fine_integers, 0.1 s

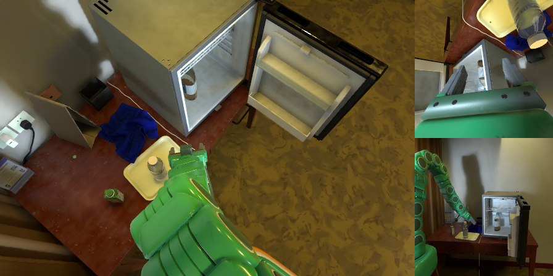R 572 -249 209, 46 -45 -77, 70 71 0, 78. Camera 327 -45 1051, 24 -30 -92, -81 -59 -2
57239,-24947,20889,9395,22882,-3410,7838

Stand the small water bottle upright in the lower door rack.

56830,-19558,20195,10493,22938,-3543,7838
